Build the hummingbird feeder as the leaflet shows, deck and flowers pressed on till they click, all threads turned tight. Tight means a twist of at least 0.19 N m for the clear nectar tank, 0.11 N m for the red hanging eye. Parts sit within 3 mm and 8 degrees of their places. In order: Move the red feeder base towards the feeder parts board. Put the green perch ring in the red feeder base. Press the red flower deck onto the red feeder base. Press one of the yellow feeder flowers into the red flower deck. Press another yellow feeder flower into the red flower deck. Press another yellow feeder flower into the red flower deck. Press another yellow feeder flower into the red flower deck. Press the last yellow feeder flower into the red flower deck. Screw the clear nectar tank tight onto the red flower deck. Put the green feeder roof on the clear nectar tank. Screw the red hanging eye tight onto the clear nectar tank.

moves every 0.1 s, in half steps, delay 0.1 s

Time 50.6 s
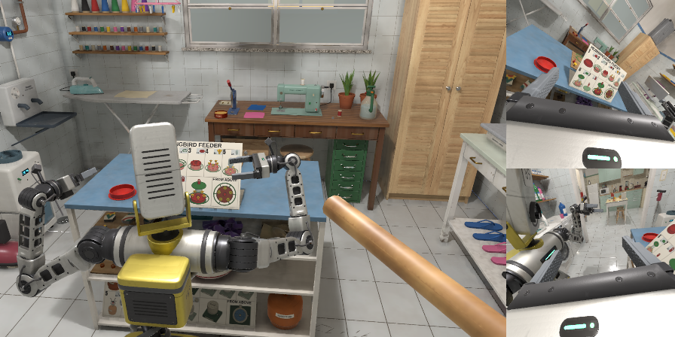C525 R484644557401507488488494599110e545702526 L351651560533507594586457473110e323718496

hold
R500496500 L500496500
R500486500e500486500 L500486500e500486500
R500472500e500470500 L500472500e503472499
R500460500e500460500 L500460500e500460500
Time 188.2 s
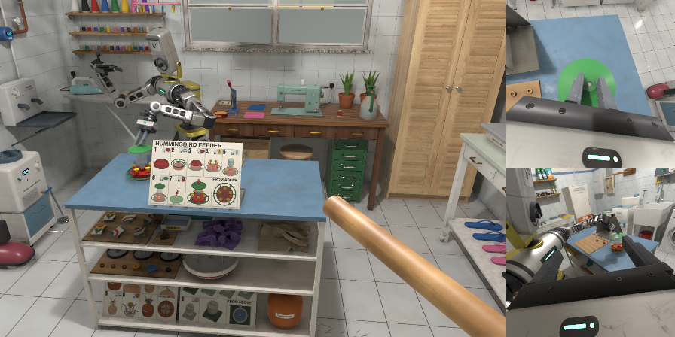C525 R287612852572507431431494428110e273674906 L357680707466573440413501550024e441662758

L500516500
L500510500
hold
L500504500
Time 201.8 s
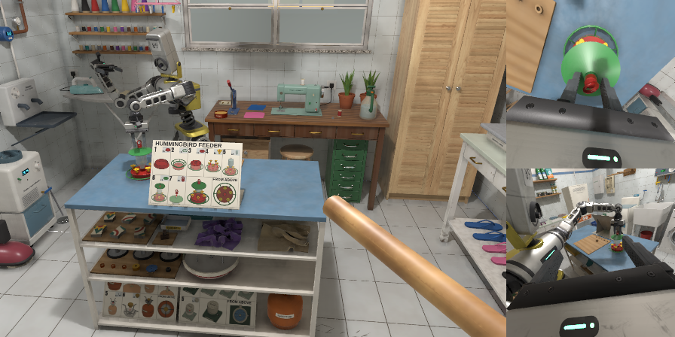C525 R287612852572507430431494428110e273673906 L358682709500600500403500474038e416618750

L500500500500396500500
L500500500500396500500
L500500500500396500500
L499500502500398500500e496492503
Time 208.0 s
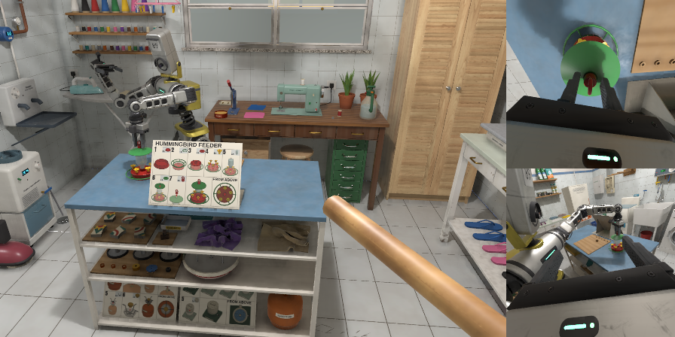C525 R287612852572507431431494428110e273673906 L358683709500600500594500465037e418625748

L500502500500400500500
L500500500500400500500
L500500500502400501500
L500498500500400500500e502500501
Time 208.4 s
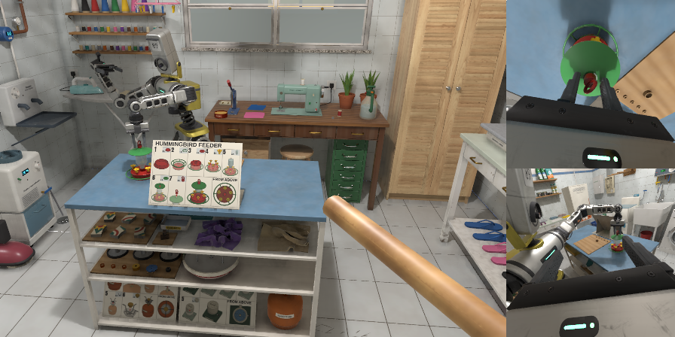C525 R287612852572507431431494428110e273674906 L358683709500600500592500539037e418624748

L500500500500400500500
L500502500500400500500
L500500500500400500500
L500498500500400500500
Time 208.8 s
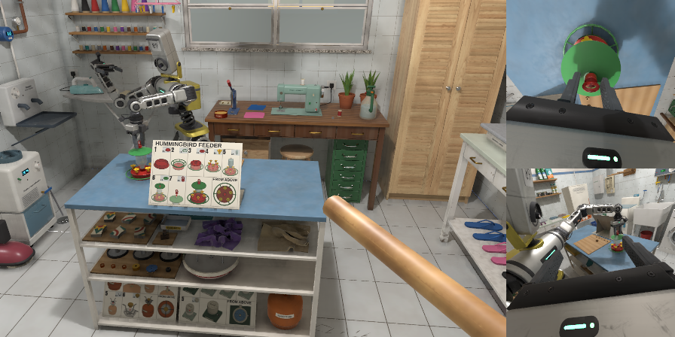C525 R287612852572507431431494428110e273674906 L358683709500600500539500592037e418623749

L500500500500400500500e500498500
L500500500500400500500
L502502501500400500500
L500500500500400500500
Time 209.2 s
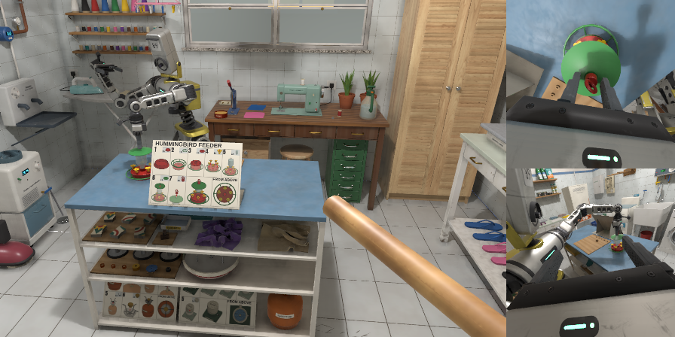C525 R287612852572507430431494428110e273673906 L358683709500600500464500593037e418622749

L500500500500400500500
L500498500500404500492e497496501
L500500500500420500500
L500500500500438500496
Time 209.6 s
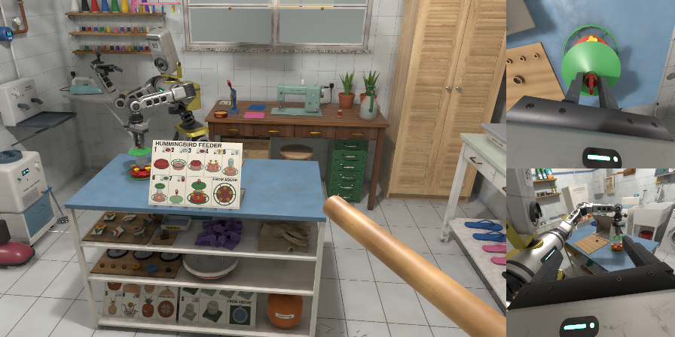C525 R287612852572507430431494428110e273674906 L358682709500600500411500546029e417620749

L500500500500462500500
L500500500500480500500
hold
L500500500500498500500
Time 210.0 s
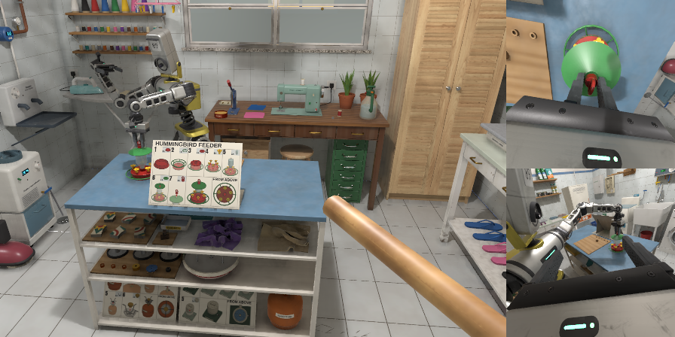C525 R287612852572507431431494428110e273674906 L358683709500600500402500521025e417619750

hold
L500500500500500500496
hold
hold
hold
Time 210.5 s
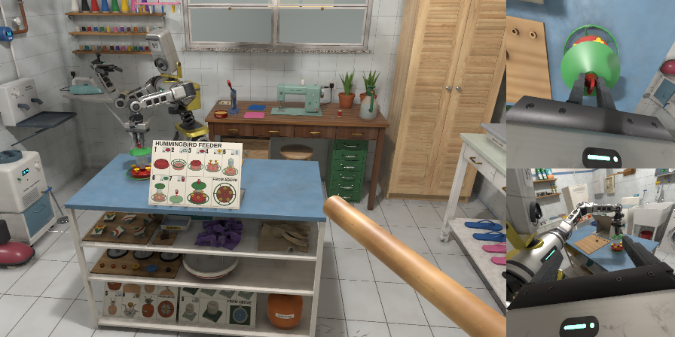C525 R287612852572507431431494428110e273674906 L358683709500600500402500521022e417619750

L500500500500500500490
L500500500500500500490
L500500500500500500490
hold
L500502500
L500504500
L500506500
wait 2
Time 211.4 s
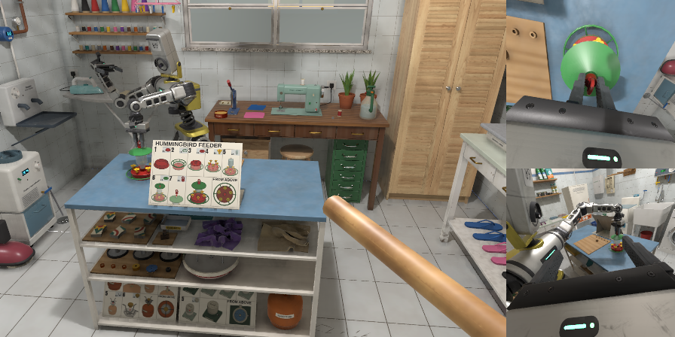C525 R287612852572507430431494428110e273674906 L358683709500600500402500521021e417619750

L500506500500544500500
L500506500500586500500
L500506500500600500500
L500506500500602500500e506514497
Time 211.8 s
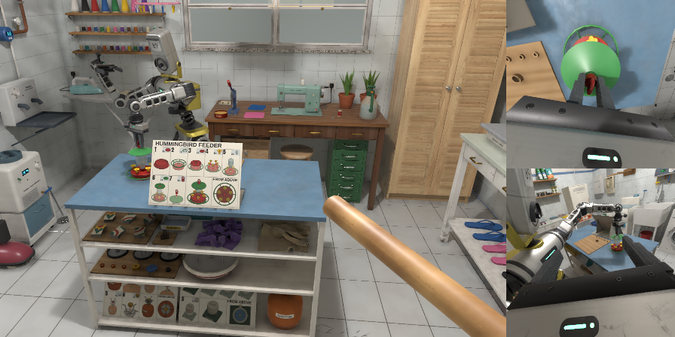C525 R287612852572507431431494428110e273674906 L358683709500600500419500558021e417620749

L500506500500604500500
L500506500500604500500
L500506500500602500500
L500506500500602500500
